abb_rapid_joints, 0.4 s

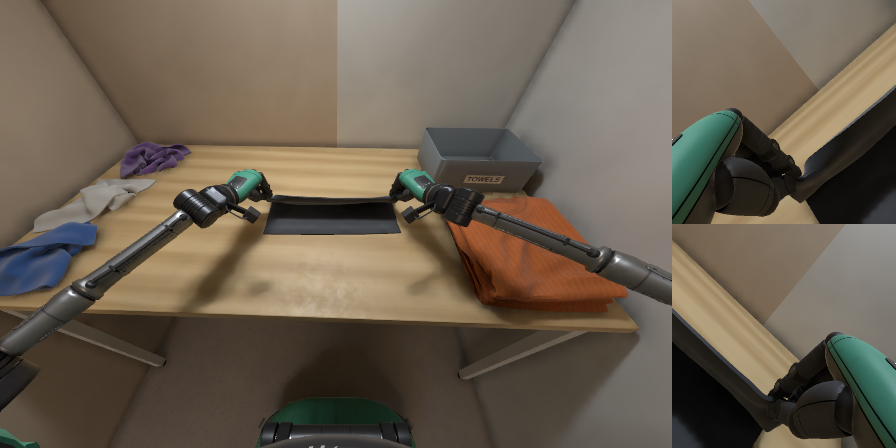R joints 60 55 -71 98 14 -24 59, 635 -170 81, 48 18 -86, 80 31 51, 0, tips 16 41 125, 21 54 127, 3 47 125, -13 47 122, -28 49 110. L joints 36 48 -39 98 27 -29 28, 636 199 80, 49 -16 -86, -81 28 -52, 0, tips 13 -45 123, 22 -52 126, 4 -49 126, -12 -47 122, -28 -49 109. Torso joints 245. Base. Head 0 40. Camera 138 0 496, 68 0 -73, 0 -100 0
T_ROB_R: MoveAbsJ [60.1,55.0,-71.0,98.3,14.0,-23.9,59.0], vmax, fine, tool0;
T_ROB_R: g_MoveTo 0.0;
T_ROB_R: Set_thumb [15.9,41.3,125.0];
T_ROB_R: Set_index [21.3,53.5,126.6];
T_ROB_R: Set_middle [3.0,46.9,125.3];
T_ROB_R: Set_ring [-12.7,47.1,122.1];
T_ROB_R: Set_little [-27.6,48.8,109.5];
T_ROB_L: MoveAbsJ [36.0,47.7,-38.5,98.5,27.1,-28.6,28.4], vmax, fine, tool0;
T_ROB_L: g_MoveTo 0.0;
T_ROB_L: Set_thumb [13.2,-45.0,123.2];
T_ROB_L: Set_index [22.2,-52.2,126.3];
T_ROB_L: Set_middle [3.8,-49.1,126.0];
T_ROB_L: Set_ring [-12.4,-47.1,121.8];
T_ROB_L: Set_little [-27.6,-49.1,109.3];
Set_torso [244.8];
Set_base [0.0,0.0,0.0];
Set_head [0.0,40.1];

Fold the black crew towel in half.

T_ROB_R: MoveAbsJ [49.3,56.6,-64.5,102.2,2.6,-23.0,65.3], vmax, fine, tool0;
T_ROB_R: g_MoveTo 0.3;
T_ROB_R: Set_thumb [21.4,86.2,96.9];
T_ROB_R: Set_index [18.5,25.5,112.6];
T_ROB_R: Set_middle [5.9,34.1,117.6];
T_ROB_R: Set_little [-27.5,48.8,109.5];
T_ROB_L: MoveAbsJ [27.0,47.8,-34.3,102.2,19.5,-25.7,32.1], vmax, fine, tool0;
T_ROB_L: Set_thumb [21.7,-82.9,97.8];
T_ROB_L: Set_index [17.4,-23.9,111.1];
T_ROB_L: Set_middle [5.6,-36.4,117.7];
T_ROB_L: Set_little [-27.6,-49.8,109.3];
Set_base [-0.1,0.0,0.0];
Set_head [0.0,40.0];
